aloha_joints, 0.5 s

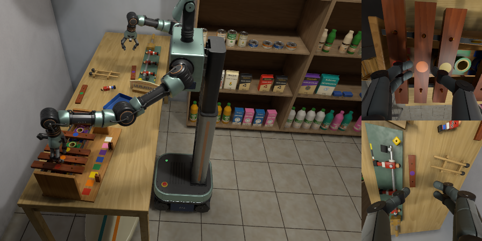R joints 11 69 112 65 -100 8, 458 -479 245, 17 -10 -98, 97 19 15, 47, tips 0 -33 145, 12 31 147, -12 32 147. L joints 61 31 43 15 -106 62, 614 529 213, 1 0 -100, -9 -100 0, 36, tips 0 27 145, 12 -26 146, -12 -26 146. Torso joints 766. Base. Camera 84 1385 1260, -2 -74 -67, -100 -3 5
[1.061, 0.535, 0.749, 0.268, -1.850, 1.079, 0.29, 0.000, 0.027, 0.145, 0.012, -0.026, 0.146, -0.012, -0.026, 0.146, 0.191, 1.200, 1.947, 1.129, -1.752, 0.144, 0.37, 0.000, -0.033, 0.145, 0.012, 0.031, 0.147, -0.012, 0.032, 0.147, 0.766, 0.000, 0.000, 0.000]

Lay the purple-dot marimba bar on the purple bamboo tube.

[1.084, 0.572, 0.956, 0.272, -1.904, 1.100, 0.36, 0.000, 0.031, 0.145, 0.012, -0.030, 0.146, -0.012, -0.031, 0.146, 0.157, 0.994, 1.617, 0.965, -1.706, -0.096, 0.38, 0.000, -0.032, 0.145, 0.012, 0.031, 0.146, -0.012, 0.032, 0.146, 0.766, 0.000, 0.000, 0.000]
